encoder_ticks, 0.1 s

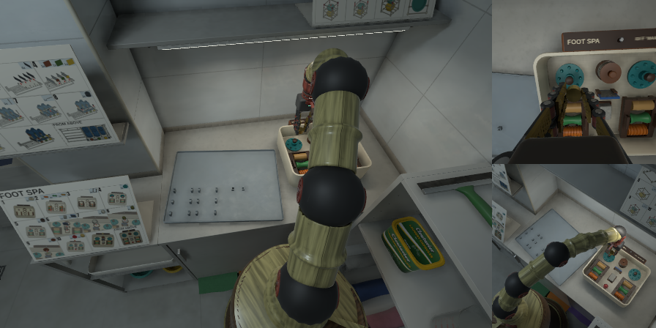R joints 43 34 24 66 0 56 -19, 548 -482 976, -1 1 -100, -41 -91 -1, 28. Torso joints 255. Base. Camera 40 146 1738, 50 -32 -81, -54 -84 0
2538,2439,2318,2797,2051,2690,1829,28,255,0,0,2048

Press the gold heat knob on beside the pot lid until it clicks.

2559,2531,2266,2691,2049,2751,1810,21,255,0,0,2048
